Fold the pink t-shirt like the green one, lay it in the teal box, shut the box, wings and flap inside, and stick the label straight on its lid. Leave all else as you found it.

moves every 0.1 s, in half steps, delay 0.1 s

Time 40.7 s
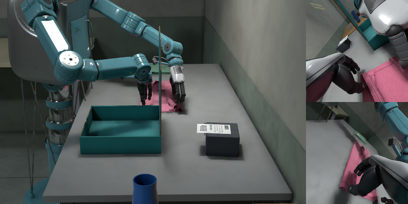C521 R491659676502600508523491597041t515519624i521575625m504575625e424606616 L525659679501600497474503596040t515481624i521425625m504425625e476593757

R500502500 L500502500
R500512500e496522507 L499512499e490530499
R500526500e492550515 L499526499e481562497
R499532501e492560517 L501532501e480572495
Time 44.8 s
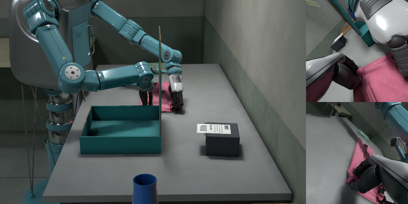C521 R492668678501600507520493598016t516533623i521562625m504565624e425618623 L523668677500600499475501597003t517459621i521442623m504440624e474602753

R500504503t503528486i499481492m500490496 L500504506t500495499m500503500e506494505
R500502503 Li500507498e505496507
R500502503t504524488i500481493m501492498 L499504504t501487495i500512496m501505498
R502502504t504525487 L499504504t501486495i500513496m501506498
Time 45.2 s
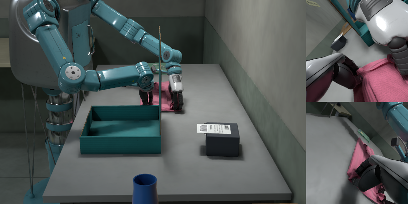C521 R492668679501600507520493598003t515542621i519559623m504560623e425618623 L523668678500600499475501597003t517459621i521442624m504441624e475601754

Rt504526487i500480492m501491497 L499504507t502477489i499518492m501509496
R499504504t503528486i498479491m500490496 Lt502476488i499519491m500510496e506494508
Rm500490496 L499504504t503473486i498522490m500510496
R500504503i500478490m500490496 L499504504t502472485m500510495
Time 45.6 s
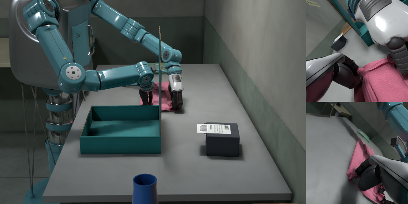C521 R492668680501600507520493598002t515541622i518558624m504558623e425618624 L523668679500600500475501597001t518459622i525443624m504442624e476601756

R502504504t505529485m500490496 L499504504m501511495
L500506506t502471485i495522490m501511495e506494505
R500504503i499478490m501489496 L500506506e506492505
Rt504530484 Li496524489m501511495e504494504
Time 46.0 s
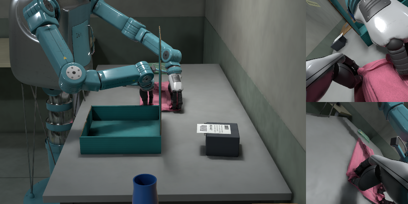C521 R492668680502600507520493598002t516541622i521558624m504558624e426619624 L523668679500600499475501597000t517458622i522442625m504443624e477600757

Ri498478490 L500504503t502472484i499526488
Ri497478490m500489495 Lm500509496
Lt502471484
Rt504531484 Lm500509496
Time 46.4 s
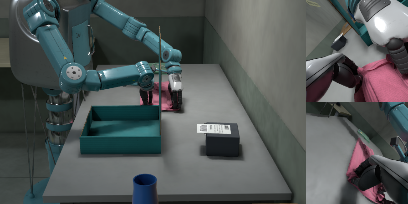C521 R492668680502600507520493598002t516541622i520558625m505557624e426619624 L523668679500600499475501597000t518457622i521442625m504446623e478599758

Ri500477489m500489495 Lm501509496
Li499526488
Lt502470484
Rt505532483i500476489 Lm500509495
Li498526487m500510495
Rm500488495 Lt502470483i498527487
hold
R500504500m500488494 L499504501
R499494501m500488494 L499496504t502469483
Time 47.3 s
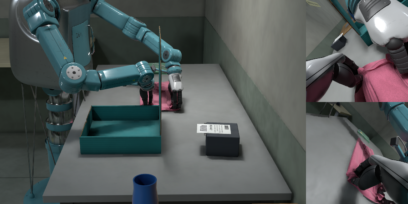C521 R493668680502600507520493598002t516540623i521557625m505557625e426619624 L523668679500600499475501597000t518457622i522442626m505447624e478599758

R500484506499500501500 L500484508500500500500
R501468511 L502468513497500500500
R501456517497500500500t504533482i498476488 L501456514496500499500
R499452518 L502454518496500499500i497528487
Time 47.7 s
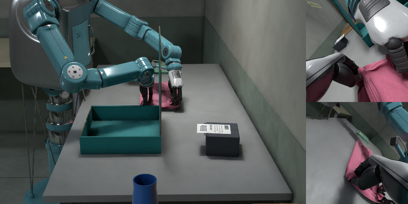C521 R492663682501600506520494598002t516540623i521557625m504557625e426618624 L523663681500600498475502597000t519457622i522442626m505448624e480598762

R500456521 L502456521496502499500
R500458524499500501500 L501458523496502499500m500509495
R500458527496500502500 L500458527496502499500t502468482i497528486
R501458531496500502500 L501460531494500500500
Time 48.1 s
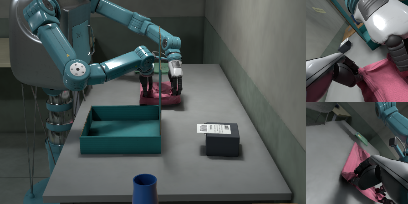C521 R492654687501600504520496598002t516540623i522557625m504557625e429616624 L523653686502600495476505597000t519458623i522442626m505449623e483595772

R500462535496500502500 L502462534494500500500
R499464537496500502500 L502464537494502500500
R498466538 L500466538496502499500m501509496e505484548
R499470537496500502500 L500470538496502499500e502484548
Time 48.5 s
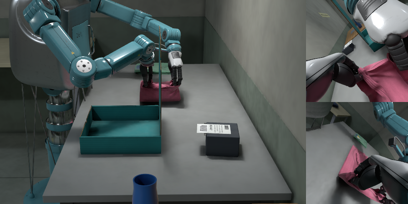C521 R492645694500600501520499598002t516540623i522557625m504557625e435613627 L524645693502600491477509597000t519457623i522442626m504449623e485593783

R499472540 L502472540494502500500
R499474543496500502500 L502476542494502500500m499509495
R501476544494500500500 L501476544494502500500
R499478545 L499478545494502500500
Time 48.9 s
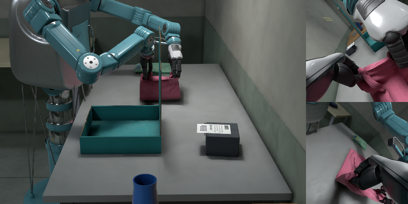C521 R492639703499600498520502598002t516540623i522557625m504557625e440612632 L524639702503599487478514597000t519458623i522442626m505450624e485591793

R499480545497500500500 L499482545496502499500t502467482i497529486
R498484538497500500500 L500486538496500499500
R498490528 L501492528497500500500
R499496516499498501500 L501496514m501508495
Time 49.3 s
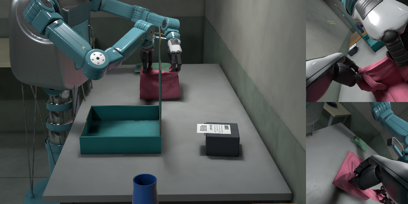C521 R492635711499600495520505598002t516540623i522557625m504557625e446610638 L524636710504599483479517596000t519457623i522442627m503451623e483590803

hold
R500500500500500500500 L500500500t502467481
Li497530485m502507496
hold
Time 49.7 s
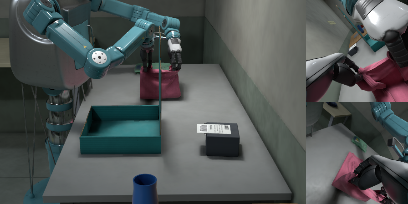C521 R492635713499600495520505598002t516540623i522557625m504557625e447609640 L524635711503598483479517596000t519457623i522442627m502452623e482590804

hold
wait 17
B499503500
B497514500
B494530500
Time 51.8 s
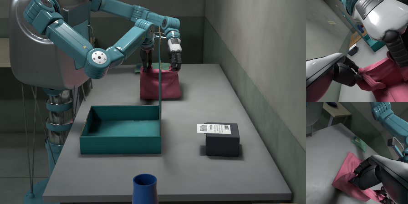C521 R492635713499600495520505598002t516540623i522557625m504557625e447609641 L524635712503599483479517596000t519457623i522442627m503451623e482590805

L500500508499500499500 B491543500
B490548501
B491545501
B493535500
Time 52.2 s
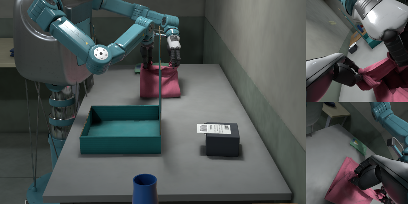C521 R492635731499600495520505598002t516540623i522557625m504557625e447609658 L524635730504598483479518596000t519457623i522442627m503451623e482590822

B496520499
L500500494
hold
hold
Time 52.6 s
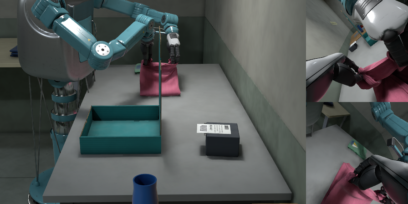C521 R492635741499600495520506598002t516540623i522557625m504557625e447609668 L524635740504598482479518596000t519457623i522442627m503451623e482590833

hold
hold
hold
hold
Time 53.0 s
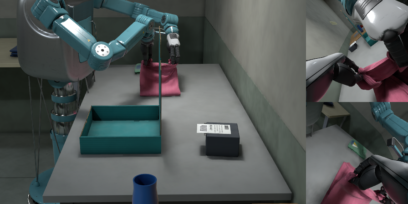C521 R492635740499600495520505598002t516540623i522557625m504557625e447609668 L524635739504598483479518596000t519457623i522442627m503451623e482590832

hold
hold
hold
R499502510497500500500 L499502510497500500500
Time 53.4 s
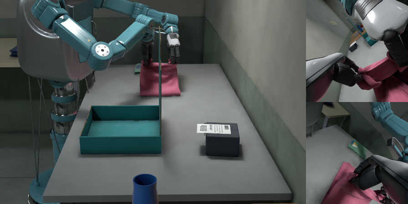C521 R492635740499600495520505598002t516540623i522557625m504557625e447609668 L524635739504598483479518596000t519457623i522442627m503451623e482590832

R500506521 L501506523496502499500
R499512534494498500500 L502512537493504499500
R499516543493498502500 L500518541490504499500
R499520543492500500500 L501520544489504498500
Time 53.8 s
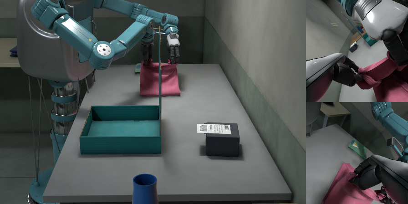C521 R492637744498600493519508598002t516540623i522557625m504557625e448609671 L524636743504598480481521596000t519457623i522442627m503451623e480592836

R498522541492500500500 L501522544489504498500
R500524538492498500500 L500524541490504499500
R499526537493498502500 L499526537490504499500
R499528534493498502500 L502530534490504499500
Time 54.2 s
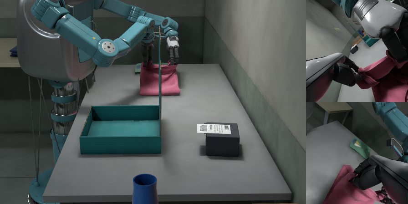C521 R491641753498599486519514597002t516540623i522557625m504557625e451609680 L524641752505596472484529594000t519457623i522442627m503451623e474596843

R499530531493500502500 L500532533490504499500
R500534530492500500500e508492529 L499534531490504499500
R500536530492498500500e512484525 L500538530490504499500
R500538527493498502500e514482523 L501542528490504499500
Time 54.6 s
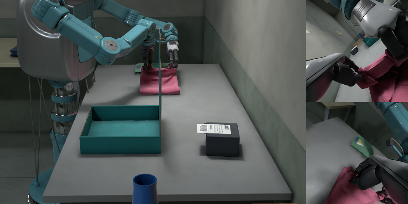C521 R491648760496598480518520596002t516540623i522557625m504557625e452608687 L524648759505593464487536592000t519457623i522442627m503451623e469601846

R498540526493498502500e511484524 L500542524491502498500
R499534518e508488521 L499534518491502498500
R501524514497500500500e503492514 L499526513
R502514504e502496507 L500514506
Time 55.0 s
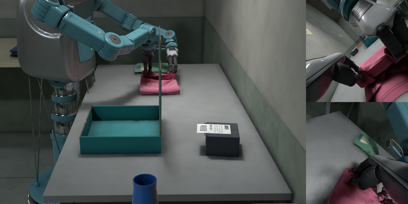C521 R491656765496597475516525595002t516540623i522556625m504557625e455605692 L524656764505590458489543590000t519457623i522442627m503451623e465607846

L500504500500500500500
R500500500
L500500500
hold
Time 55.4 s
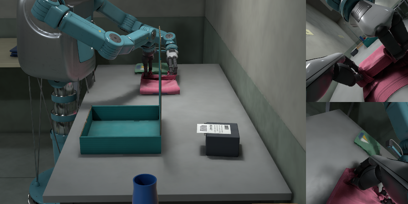C521 R491658765495597475516526595002t516540623i522556625m504557625e455604693 L524658765505590457490543589000t519457623i522442627m503451623e465608846

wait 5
R498508509 L500508508
R496518516e503496514 L498518517
R498520520497500500500e505490518 L498522520497500500500
R501518517e505488521 L499520518496500499500
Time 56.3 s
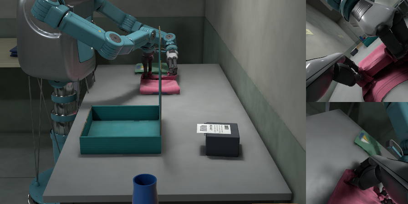C521 R491659767496597475516526595002t516540623i522556625m504557625e455604695 L523659766505590457490543589000t519457623i522442627m503451623e464609846

R501512511497500500500e505490515 L501512511
R500506506i497477489e505492507 L500506506t502468482
R500502503503500500500t503525488i498483492m500492496e504494498 L500504503501500501500t500477488i498523490m501503498
R500502500506500500500t500508497i498494498m500498499e504494490 L500502503504500501500t498492497i499512496m501497501
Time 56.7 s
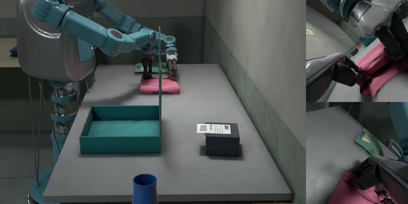C521 R491662770495596473516528595002t516540623i522556625m504557625e456602698 L523662769505589455490545589000t519457623i522442627m503451623e463610846

R500500500508500500500t499492501i499506501m500506501 L500498500513500501500t497510501i500498498m501487502
R499500501513500498500t499495501i499503501m500503501 L500498500520500502500t497506501i501502498m500493502
R499500504514500497500t500489501i500509500m500508500 L502496504524500503500t496512501i500496498m500489501
R499502507513500498500t500495501i500503500m500502500e498504485 L500498508524500503500t498507501i500497500m500496501
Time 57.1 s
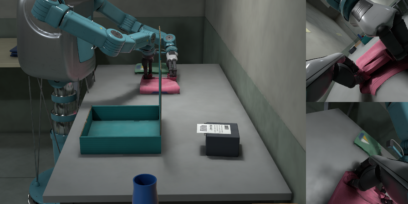C521 R491662770496598479517522596010t515535624i521560626m504561625e456602695 L523662770504593463490538592006t516463624i521442625m504442625e465608847

R499502513513500498500t500493500i500507500m500506500 L501498511523500502500t500509500i500492500m500492500
R501502517514500497500t500498500i500502500m500501500 L499502516523500502500t500502500i500497501m500498500
R500502521515500498500t500494500i500507500m500507500 L499502518524500503500t501506500i500493501m500493500e519472503
R501502523514500499500t500499500i500501500m500502500e499504501 L500502521523500505500t500502500i500497500m500498500e517472502
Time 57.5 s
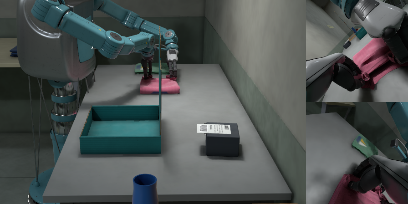C521 R491663773498599488517512598023t515528624i521566626m504566625e455604693 L523662773503598479489521597021t515471624i521436625m504435625e468602848

R498502526513500498500t500494500i500506500m500506500e500500506 L501502523519500503500t500507500i500493500m500493500
R498502526510500498500t500498500i500501500m500501500 L501502525514500502500t500502500i500499500m500499500
R498502526507500498500t500493500i500506500m500506500 L500500524513500501500t500506500i500494500m500494500
R501500523504500498500t500498500i500501500m500501500 L500500521510502501500t500502500i500498500m500498500
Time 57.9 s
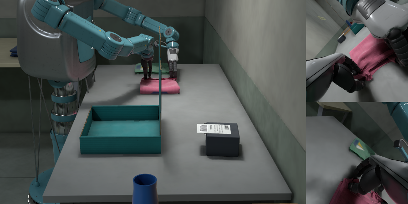C521 R491663779499600498517502599033t515523624i521571626m504571625e455604694 L524663778501600493489507599031t515476624i521430625m504430625e470598849

R501490517t500493500i500506500m500506500 L499492516507500501500t500507500i500493500m500493500
R499480510503500500500t500494500i500506500m500506500 L499482510506500500500t500507500i500493500m500493500
R500470500 L500472500
R501468490500500500500e513480482 L501468493501500501500
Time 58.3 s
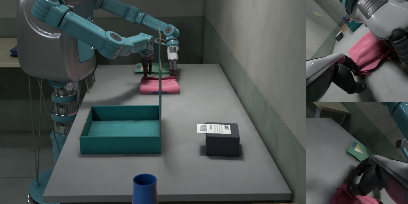C521 R491661783500600500517500599044t515517624i521576626m504576625e455604696 L523661782500600500489500599044t515482624i521424625m504423625e470595850

R500480492e512482487 L501478493
hold
R500500500
hold
